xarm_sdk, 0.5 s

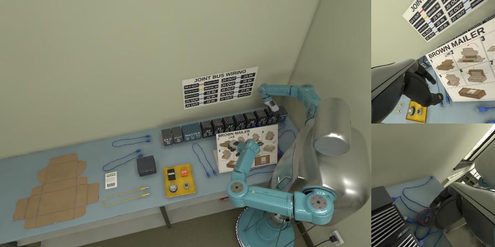R 197 -578 183, -9 -13 -99, -80 60 0, 14, tips 14 26 124, 15 67 125, 6 43 74. L 386 -108 273, 0 0 -100, -85 52 0, 17, tips 15 -25 124, 15 -69 125, 7 -43 74. Base. Camera 346 680 1492, 25 -58 -78, -94 -34 -5
right.set_servo_cartesian([197.4, -577.7, 183.0, -179.7, -8.9, -126.7])
right.set_gripper_position(125)
right.move_thumb(14.4, 26.2, 123.9)
right.move_index(15.4, 67.4, 125.3)
right.move_middle(6.0, 43.3, 73.7)
left.set_servo_cartesian([385.6, -107.7, 272.9, 179.9, -0.3, -121.3])
left.set_gripper_position(147)
left.move_thumb(14.7, -24.6, 124.0)
left.move_index(14.8, -68.9, 125.4)
left.move_middle(6.5, -43.5, 74.0)
base.move(0.0, 0.0, 0.0)

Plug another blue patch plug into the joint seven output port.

right.set_servo_cartesian([196.9, -578.7, 182.2, -179.8, -8.9, -126.6])
right.move_thumb(14.5, 26.1, 123.5)
right.move_index(15.3, 67.0, 125.2)
right.move_middle(5.8, 43.7, 73.4)
left.set_servo_cartesian([385.1, -109.0, 273.0, 179.9, -0.3, -121.3])
left.set_gripper_position(144)
left.move_thumb(14.7, -24.3, 124.2)
left.move_index(14.7, -68.5, 125.4)
left.move_middle(6.5, -43.7, 74.1)
base.move(41.2, 23.5, -5.9)
